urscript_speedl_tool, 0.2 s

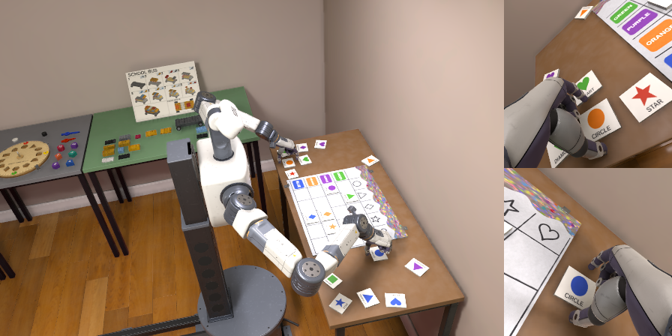R 342 1447 1208, 0 100 0, 99 0 15, 51, tips 15 1 125, 15 92 126, 6 43 74, -9 40 66, -21 39 59. L 23 1447 1841, 0 100 0, -99 0 -17, 51, tips 15 -1 125, 15 -92 125, 6 -44 74, -10 -40 66, -22 -39 60. Base. Camera 1474, -7 63 78, 99 11 0

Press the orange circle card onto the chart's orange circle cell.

speedl(in_tool([0.000, 0.000, 0.000, 0.00, 0.00, 0.00]), a=5) # right
rq_move(119) # right
set_thumb([0.000, 0.000, 0.000]) # right
set_index([0.000, 0.000, 0.000]) # right
set_middle([0.000, 0.000, 0.000]) # right
set_ring([0.000, 0.000, 0.000]) # right
set_little([0.000, 0.000, 0.000]) # right
speedl(in_tool([0.000, 0.000, 0.000, 0.00, 0.00, 0.00]), a=5) # left
rq_move(119) # left
set_thumb([0.000, 0.000, 0.000]) # left
set_index([0.000, 0.000, 0.000]) # left
set_middle([0.000, 0.000, 0.000]) # left
set_ring([0.000, 0.000, 0.000]) # left
set_little([0.000, 0.000, 0.000]) # left
set_base([0.000, 0.000, 0.00])
